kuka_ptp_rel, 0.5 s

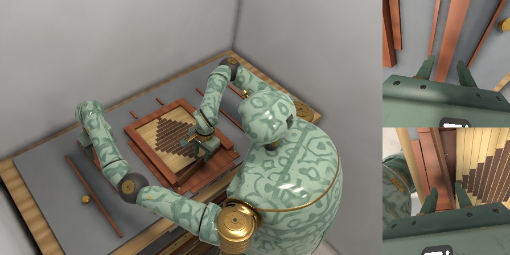R joints 110 19 -85 126 135 -114 65, 359 -34 98, 0 0 -100, 98 -18 0, 40. L joints 99 11 -59 46 115 -136 -118, 680 165 105, 0 1 -100, 31 95 1, 52. Torso joints 203. Base. Camera 41 663 1137, 31 -58 -76, -85 -52 5

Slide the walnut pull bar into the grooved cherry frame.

R: PTP_REL {A1 -0.03, A2 -0.28, A3 -0.16, A4 -0.08, A5 -0.22, A6 0.16, A7 0.09}
L: PTP_REL {A1 -0.02, A2 0.08, A3 0.00, A4 0.12, A5 0.06, A6 -0.03, A7 0.05}
